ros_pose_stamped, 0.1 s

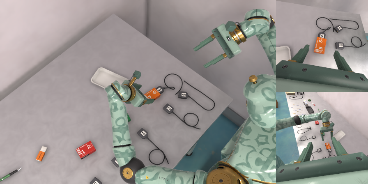R 454 -47 350, 39 74 -54, 92 -30 26, 60. L 598 91 84, -12 -65 -75, -98 18 1, 78. Camera 196 564 1215, 33 -35 -87, -73 -68 0
right_pose: {position: {x: 0.4545, y: -0.0469, z: 0.3498}, orientation: {x: -0.674, y: -0.564, z: -0.443, w: 0.179}}
right_gripper: {position: 0.0597}
left_pose: {position: {x: 0.5976, y: 0.0912, z: 0.0839}, orientation: {x: 0.602, y: -0.717, z: 0.221, w: 0.273}}
left_gripper: {position: 0.0782}

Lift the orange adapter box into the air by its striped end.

right_pose: {position: {x: 0.4543, y: -0.0470, z: 0.3499}, orientation: {x: -0.674, y: -0.564, z: -0.443, w: 0.179}}
left_pose: {position: {x: 0.6032, y: 0.0931, z: 0.0718}, orientation: {x: 0.601, y: -0.718, z: 0.221, w: 0.273}}
